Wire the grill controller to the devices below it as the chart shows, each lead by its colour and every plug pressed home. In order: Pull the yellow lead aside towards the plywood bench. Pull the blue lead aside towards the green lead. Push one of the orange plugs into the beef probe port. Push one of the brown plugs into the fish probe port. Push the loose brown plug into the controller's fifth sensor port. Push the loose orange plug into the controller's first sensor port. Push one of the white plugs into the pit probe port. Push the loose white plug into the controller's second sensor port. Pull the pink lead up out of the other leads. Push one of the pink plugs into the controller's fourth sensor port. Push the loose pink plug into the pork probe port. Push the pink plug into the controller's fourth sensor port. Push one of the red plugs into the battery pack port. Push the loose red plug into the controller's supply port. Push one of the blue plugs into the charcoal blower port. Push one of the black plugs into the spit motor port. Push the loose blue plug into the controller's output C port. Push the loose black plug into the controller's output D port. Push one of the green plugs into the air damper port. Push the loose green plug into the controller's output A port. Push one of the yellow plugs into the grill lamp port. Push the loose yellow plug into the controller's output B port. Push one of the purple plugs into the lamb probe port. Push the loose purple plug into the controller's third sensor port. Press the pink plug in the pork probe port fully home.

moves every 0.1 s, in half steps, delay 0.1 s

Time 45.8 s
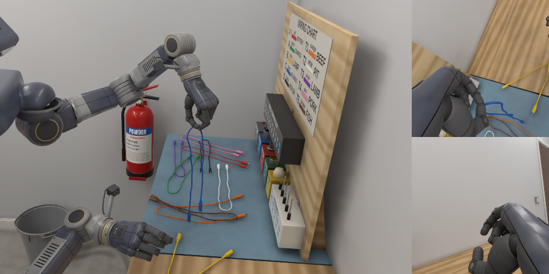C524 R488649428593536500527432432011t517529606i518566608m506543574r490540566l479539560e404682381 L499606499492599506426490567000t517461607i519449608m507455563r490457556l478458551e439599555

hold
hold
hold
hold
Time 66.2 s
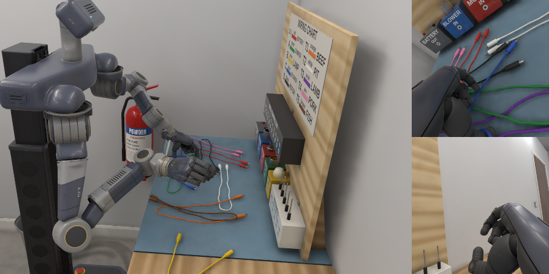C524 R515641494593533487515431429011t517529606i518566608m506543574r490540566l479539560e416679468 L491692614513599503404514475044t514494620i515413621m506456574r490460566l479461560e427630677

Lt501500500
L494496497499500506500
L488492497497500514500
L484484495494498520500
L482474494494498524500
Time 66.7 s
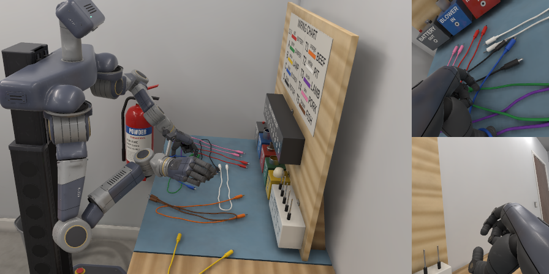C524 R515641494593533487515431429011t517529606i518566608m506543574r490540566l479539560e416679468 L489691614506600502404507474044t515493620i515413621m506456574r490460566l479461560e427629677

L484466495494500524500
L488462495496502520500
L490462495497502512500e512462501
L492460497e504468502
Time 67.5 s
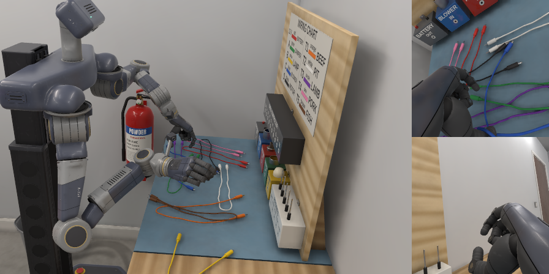C524 R515641494593533487515431429011t517529606i518566608m506543574r490540566l479539560e416679468 L485675613490599497404490474044t515493620i515413621m506456574r490460566l479461560e430617679

L500480500
hold
L498498500
hold
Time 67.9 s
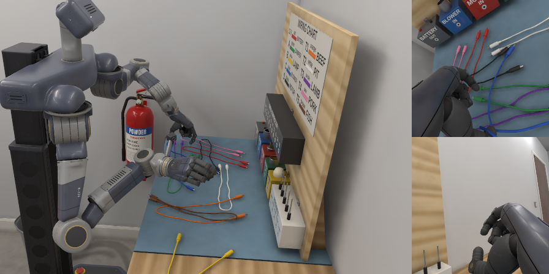C524 R515641494593533487515431429011t517529606i518566608m506543574r490540566l479539560e416679468 L485671613490599497404490474044t515493620i515413621m506456574r490460566l479461560e430615679

Lt500501501i500498503
L500502498500500502500t500509504i500489504
L502504500500500504500t500517503i500486503
L502508500499500506500i500489500
L504508500497498508500t501509499i501493499
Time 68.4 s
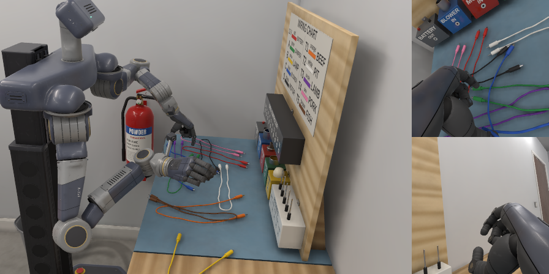C524 R515641494593533487515431429011t517529606i518566608m506543574r490540566l479539560e416679468 L486672613488599497404488474060t515503624i515401625m506456574r490460566l479461560e431615679

L506510503497498508500
L506512503497500510500i500496499
L508512501497500510500
L508512501497500510500
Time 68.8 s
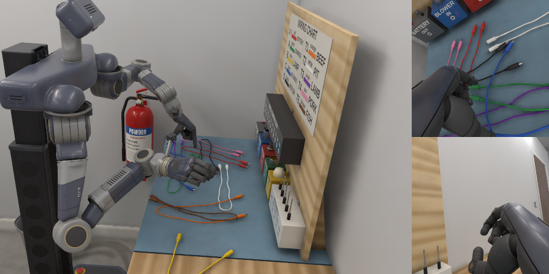C524 R515641494593533487515431429011t517529606i518566608m506543574r490540566l479539560e416679468 L487675614482598495405481474071t516512623i516396624m506456574r490460566l479461560e432616678

L508512501497500510500e510496499
L506510503497500510500
L504508502497500508500
L504508500497500506500
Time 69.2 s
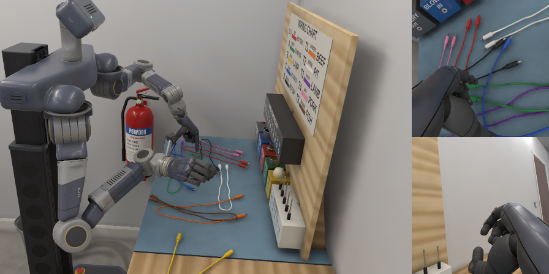C524 R515641494593533487515431429011t517529606i518566608m506543574r490540566l479539560e416679468 L489678614473596493407472474072t515512623i515395624m506456574r490460566l479461560e435616677

L504506500500500504500
L502504500500500504500
L500502500
hold
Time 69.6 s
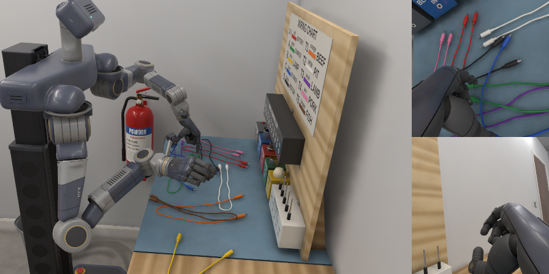C524 R515641494593533487515431429011t517529606i518566608m506543574r490540566l479539560e416679468 L490679614470595492408469475072t515512623i515395624m506456574r490460566l479461560e436616677

hold
L500488500
L502476500
L504466500
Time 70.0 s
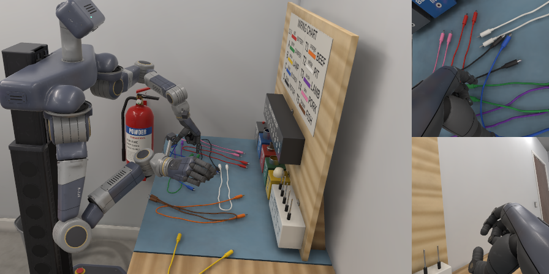C524 R515641494593533487515431429011t517529606i518566608m506543574r490540566l479539560e416679468 L490677614470595492408469475072t515512623i515395624m506456574r490460566l479461560e436615677

L506460501
L512456501
L514452503e508472497
L516450503e508468497
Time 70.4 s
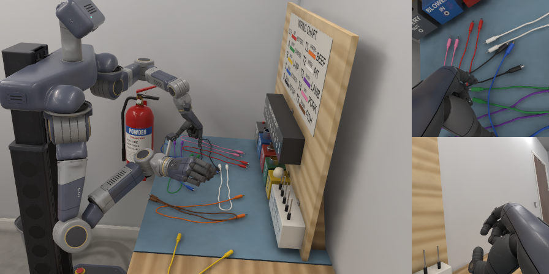C524 R515641494593533487515431429011t517529606i518566608m506543574r490540566l479539560e416679468 L492670615470595492408469475072t516512623i515395624m506456574r490460566l479461560e437613677

L518454504
L516460503
L514466503
L506480503
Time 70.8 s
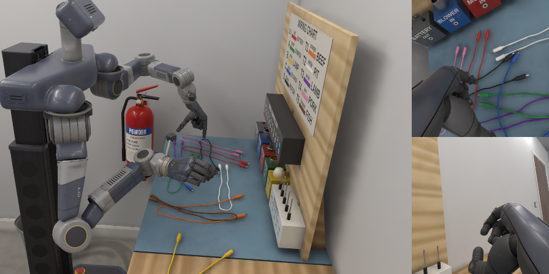C524 R515641494593533487515431429011t517529606i518566608m506543574r490540566l479539560e416679468 L496660616470595492408469475072t516512623i515394624m506456574r490460566l479461560e438607676

L500494500
hold
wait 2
B500499500
B501492498
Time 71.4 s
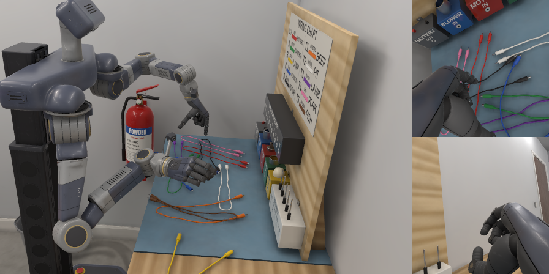C524 R515641494593533487515431429011t517529606i518566608m506543574r490540566l479539560e416679468 L497658616470595492408469475072t516512623i515394624m506456574r490460566l479461560e439606676

B503481494
B504475492
B503480494
hold
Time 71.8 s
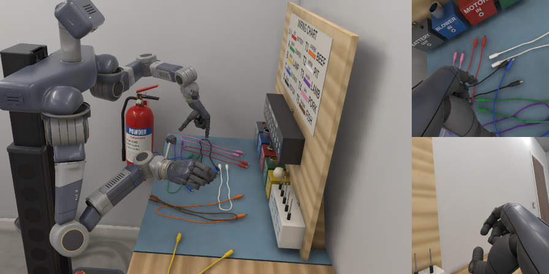C524 R515641486593533485514431429011t517529606i518566608m506543574r490540566l479539560e416679461 L499658608470595492408469476072t516512623i515394624m506456574r490460566l479461560e442606668

hold
hold
hold
hold
